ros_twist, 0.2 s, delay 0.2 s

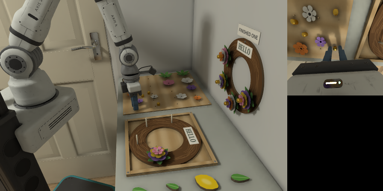R 224 -337 17, 0 -1 -100, -82 -57 0, 21. Base. Camera -473 -663 499, 81 33 -50, 33 -94 -8

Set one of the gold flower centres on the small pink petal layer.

twist: {linear: {x: 0.000, y: 0.000, z: -0.003}, angular: {x: 0.00, y: 0.00, z: 0.00}}
gripper: {position: 0.001}
cmd_vel: {linear: {x: 0.000, y: 0.000}, angular: {z: 0.00}}
